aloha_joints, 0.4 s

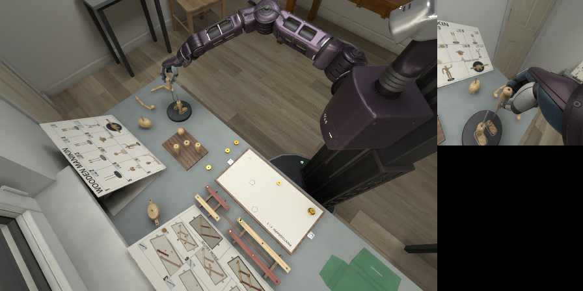R joints 103 47 -123 67 85 -26 57, 683 -309 921, 24 29 -93, 93 -35 13, 13, tips 12 26 104, 20 53 105, 5 50 105, -9 35 50, -18 34 45. Torso joints 597. Base. Camera 480 363 1606, 0 -46 -89, -100 3 -2
[1.793, 0.815, -2.152, 1.163, 1.488, -0.458, 1.003, 0.16, 0.012, 0.026, 0.104, 0.020, 0.053, 0.105, 0.005, 0.050, 0.105, -0.009, 0.035, 0.050, -0.018, 0.034, 0.045, 0.597, 0.000, 0.000, 0.000]

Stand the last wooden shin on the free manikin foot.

[1.638, 0.779, -2.140, 1.083, 1.435, -0.345, 1.047, 0.00, 0.014, 0.031, 0.103, 0.020, 0.049, 0.104, 0.005, 0.047, 0.105, -0.009, 0.035, 0.050, -0.018, 0.034, 0.046, 0.597, 0.000, 0.000, 0.000]
